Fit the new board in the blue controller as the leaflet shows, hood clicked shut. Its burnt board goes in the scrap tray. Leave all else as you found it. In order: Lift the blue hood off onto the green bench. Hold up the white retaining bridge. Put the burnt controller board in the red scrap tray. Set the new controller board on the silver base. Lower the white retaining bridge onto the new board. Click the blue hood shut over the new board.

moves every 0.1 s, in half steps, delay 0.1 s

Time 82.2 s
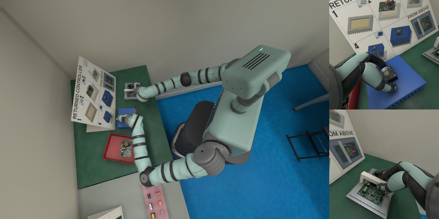C569 R452735378453588505496492600009t512530605i518552607m502551608e543700380 L445735328500591541600498504060t513497604i518424605m503424605e490694239

Lm499500501
hold
R500496500497502500500
hold
R500502500499502499500
R501510501
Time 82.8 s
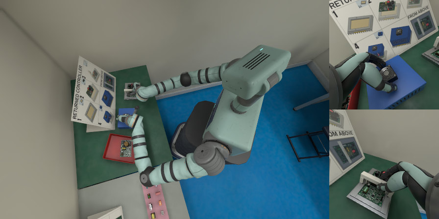C569 R452735378453588505498494600009t512530605i518552607m502551608e543699379 L445735328500591541600498504060t513497604i518424605m503425605e490694239

R501508501
R503506500
R503506500
R503506500
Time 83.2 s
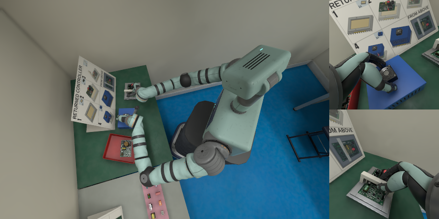C569 R452737378453588505498493600009t512530605i518552607m502551608e543699378 L445735328500591541600498504060t513497604i518424605m503424605e490694239

R503506500 Lm500499501
hold
hold
R501498501
R503490500 Lm499500500
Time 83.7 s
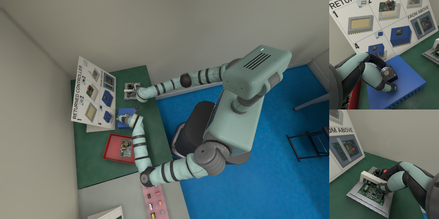C569 R452737378453588505498493600009t513530605i518552607m503551608e543699378 L445735328500591541600498504060t513497604i518424605m504424606e490694239

R503484500
R501480501
hold
hold
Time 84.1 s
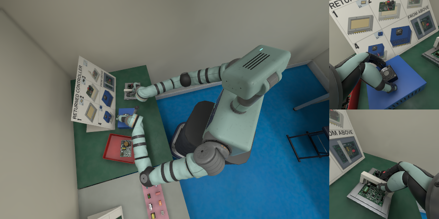C569 R452734378453588505498494600009t512530605i518552607m502551608e543699379 L445735328500591541600498504060t513497604i518424605m504425605e490694239

hold
R504498502 Lm499499501
R506500503501500501500
R504506504
R503510503
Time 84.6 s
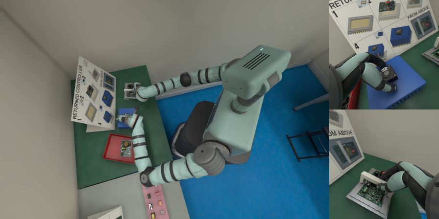C569 R452735379453588505498493600009t512530605i518552607m502551608e543700379 L445735328500591541600498504060t513497604i518424605m503424605e490694239

R503506500
R503502500
R503500497
R503500494
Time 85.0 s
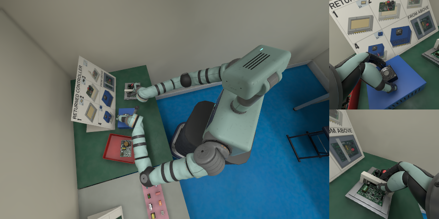C569 R452737379453588505498493600009t512530605i518552607m502551608e543700379 L445735328500591541600498504060t513497604i518424605m503425605e490694239

R501504499
R503506503
R503506503 Lm499499500
hold
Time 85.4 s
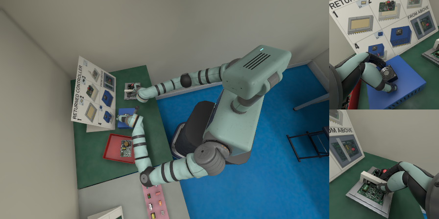C569 R452738379453588505498493600009t512530605i518552607m502551608e544700378 L445735328500591541600498504060t513497604i518424605m503424605e490694239

hold
hold
Lt502486500i500511500m500499500
Lt502485500m500508500
Li500510500
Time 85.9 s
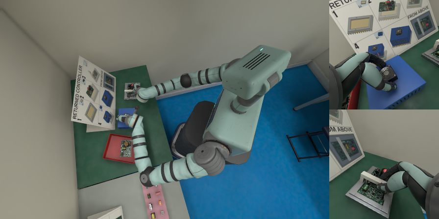C569 R452738379453588505498493600009t512530605i518552607m502551608e544700378 L445735328500591541600498504047t514488604i518432606m504425605e490694239

Lt501493500i500508500
Lt501489500
Lt501488500
Lt501489499i499506499
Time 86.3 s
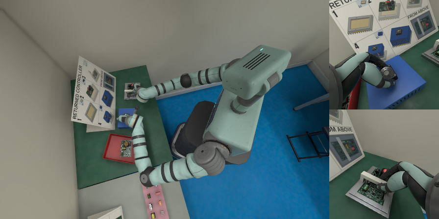C569 R452738379453588505498493600009t512530605i518552607m502551608e544700378 L445735328500591541600498504039t514486605i518437606m504430605e490694239

hold
Li499507499
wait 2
Rt499501499i500496499m500496498 Lm500503500
Rt501500500i500499500m500499500 L501498501m500505500
Rt500499500i500501500m500501500 L501484501
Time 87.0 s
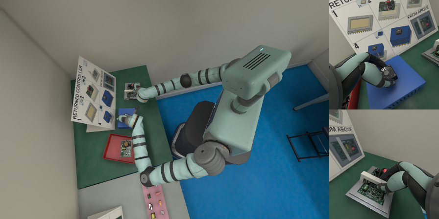C569 R452738379453588505498493600010t512528606i518551607m502550607e544700378 L445735328500591541600498504038t514485605i518437606m504431605e490694239

R503496500i500503500m500503500 L499464501
R503480500t500499500i500504500m500503500 L493442510m500503500
R504464502t500498500i500504500m500503500 L482430522
R506460503t500494499i500506499m501506499 L465432544
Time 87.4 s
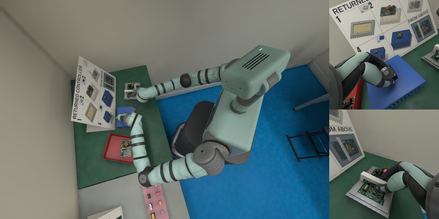C569 R452736378453588505498493600014t513527606i518554607m502553608e543700380 L443726329501591541600497504036t514485605i517437606m504435605e487690241

R508468509t500493499m501506498 L453440566e468464577
R520480525499500501500t500495499i499502499m501503498e510502534 L455454586e471468595
R537490542e525512553 L463466598e482474607
R557494561496498498500 L481478606e495478612
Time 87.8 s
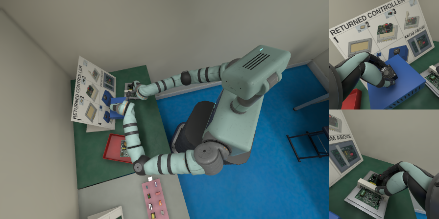C569 R455730382452588505498493600025t512521605i518559606m503558606e546700387 L433716345501591541600497504036t514485605i517437606m504436605e482683261

R574492573 L501484609e505480611
R584492575496500498500t500501500 L525490606e515486604
R587494572496500498500 L543498599e522490594
R587494567497498497500i500499500 L557502590
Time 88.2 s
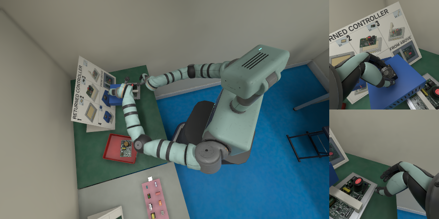C569 R471729397453588502497497600025t512521605i517559606m503558605e562705405 L435714368501592540600497504036t514485605i517437606m504436605e485680283

R583494559497500497500 L565504576
R566494545497500497500 L558504553
R544494530 L540504531501500501500
R522494512 L521512513
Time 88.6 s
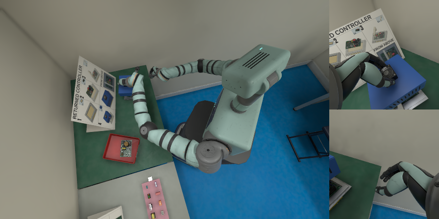C569 R486729408454589499496499600024t513521605i517558606m503558605e574706413 L446715382501592540600497504036t514485605i517437606m504436605e489680292

R507496502 L506518500
L502512496
hold
hold
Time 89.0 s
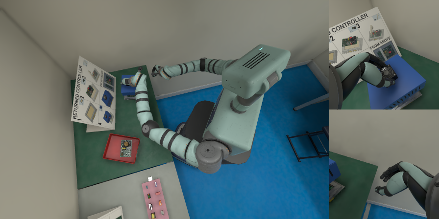C569 R488728410454589499496499600024t513521605i517558606m503558605e577706415 L448719384500591541600498504036t514485605i517437606m504436605e491682294

hold
hold
hold
R500498497 L500498494
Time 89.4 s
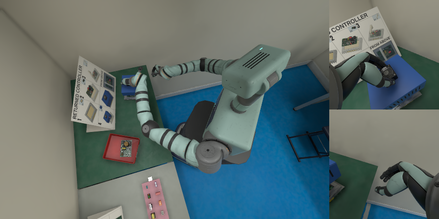C569 R489728410454589499496499600024t513521605i517558606m503558605e577706415 L448718384500591541600498504036t514485605i517437606m504436605e491682294

R499498496
L500496494
R502496496
hold
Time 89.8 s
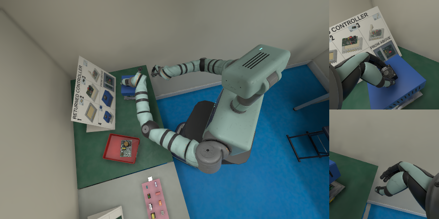C569 R488728409454589499496499600024t513521605i517558606m503558605e576706415 L448719383500591541600498504036t514485605i517437606m504436605e490682293

L503496497
L504498496499500501500
L507500496496502501500
L507510499493504501500
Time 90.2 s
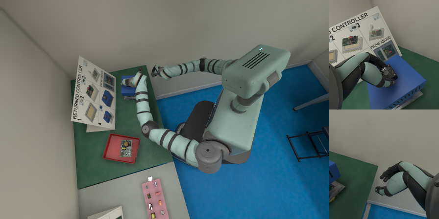C569 R488728409454589499496499600024t513521605i517558606m503558605e576706415 L449719383500592539600498504036t514485605i517437606m504436605e491682293

L506526500
L503534497
L502534496
L502528496
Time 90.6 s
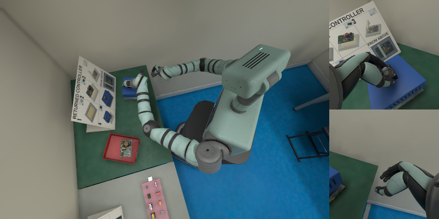C569 R488728409454589499496499600024t513521605i517558606m503558605e576706415 L449726383500593537600499503036t514485605i517437606m504436605e492684294

L503520497
L503516497
L502514496e501498504
L500514497
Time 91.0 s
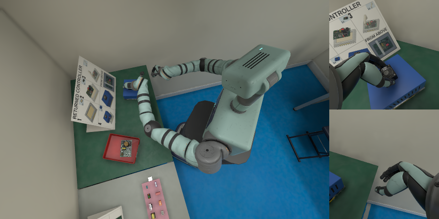C569 R488728409454589499496499600024t513521605i517558606m503558605e576706415 L449731383500593537600499502036t515484605i517436606m504436605e493686295

L502520496m500503500
L503526497m500504500
L501526499
L501522499m499503501
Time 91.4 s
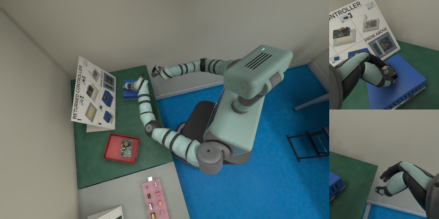C569 R489728409454589499496499600024t513521605i517558606m503558605e576706414 L449732383499593538600501502035t516484605i518436606m505436604e494686295

L501514499
L501506499
L501496499
L503484497
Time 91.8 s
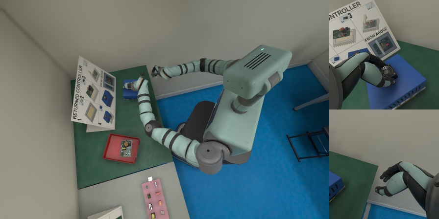C569 R488729409454589499496499600024t513521605i517558606m503558605e576706414 L449731383499593537600500502035t515485605i518437606m504436605e493686295

L503476497
L503472497
Lt502490499
hold
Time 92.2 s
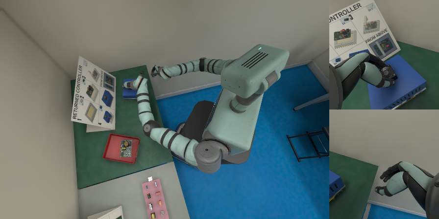C569 R488728409454589499496499600024t513521605i517558606m503558605e576706415 L449729383500593537600499503036t514485605i517437606m504436606e493685295

hold
hold
hold
hold
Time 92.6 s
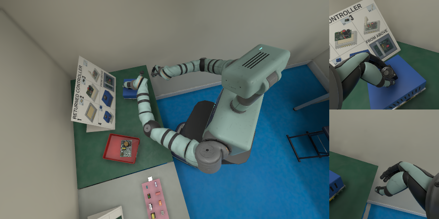C569 R488729409454589499496499600024t513521605i517558606m503558605e576706415 L449729383500593537600499503036t514485606i517437606m504436606e493685295

hold
hold
hold
hold
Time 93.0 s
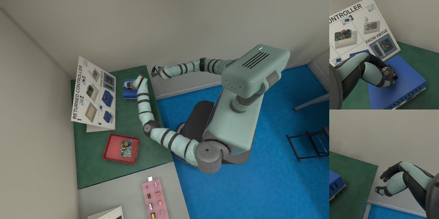C569 R488728409454589499496499600024t513521605i517558606m503558605e576706415 L449729383500593537600499503036t514485606i517437606m504436606e493685295

L502498496
L503504497
L504506496500498503500
L504504496
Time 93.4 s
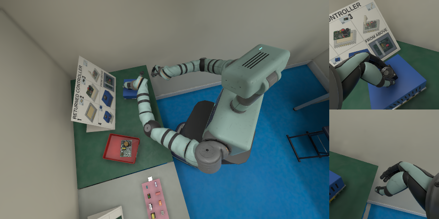C569 R488729409454589499496499600024t513521605i517558606m503558605e576706415 L449730384500593537600499503036t514485606i517437606m504436606e493685295

L502500496
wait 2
Lt501493499i500505499
Lt500497500i500502500m500501500
Lt500501500i500499500m500499500
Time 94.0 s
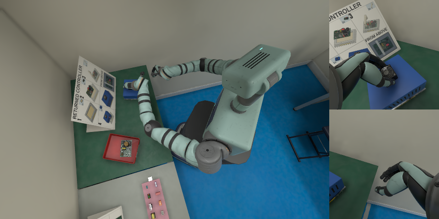C569 R488728409454589499496499600024t513521605i517558606m503558605e576706414 L449731383499593537600500503037t515486606i518436606m504436606e494686295

L502494496t500501500i500498500m500498500
L502482496t500502500i500498500m500498500
L502464496t500502500i500498500m500497500
L503446494499500501500t500507499i500495500m500495500
L503434492t499510499i500491500m500490500e482474492
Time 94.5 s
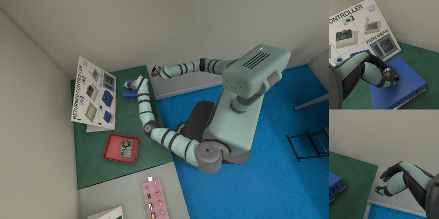C569 R488728409454589499496499600024t513521605i517558606m503558605e576706414 L449726383499593537600500503042t514488606i518434606m504433606e492684294

L502420482500500500500t499509499i500491499m500490499
L502412473m500494499
L504424475t499502500m500499500
L502448482m500501500
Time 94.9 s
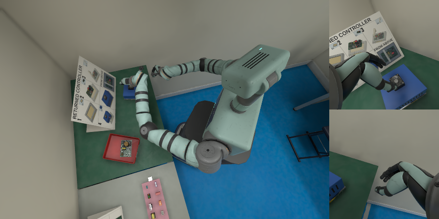C569 R488728409454589499496499600024t513521605i517558606m503558605e576706415 L449709379498593537600501503060t514497605i518425605m504423605e487679290

L502472490
hold
hold
hold
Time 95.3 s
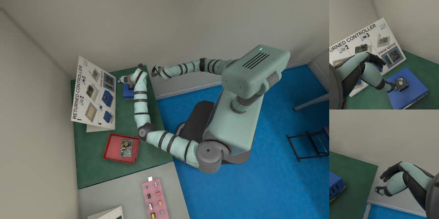C569 R488728409454589499496499600024t513521605i517558606m503558605e576706415 L449705378498593537600500503060t513497605i518424605m504424605e487678289

hold
hold
hold
hold
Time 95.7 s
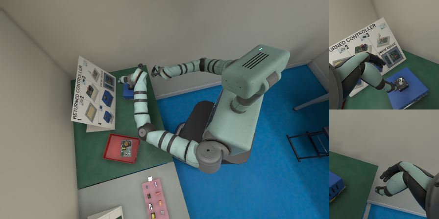C569 R488728409454589499496499600024t513521605i517558606m503558605e576706415 L449705378498593537600500503060t513497605i518424605m504424605e487678289

hold
hold
hold
hold
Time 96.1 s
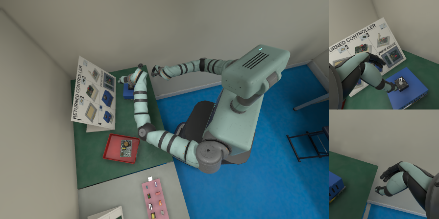C569 R488728409454589499496499600024t513521605i517558606m503558605e576706415 L449705378499593537600500503060t513497605i518424605m504424605e487678289

done
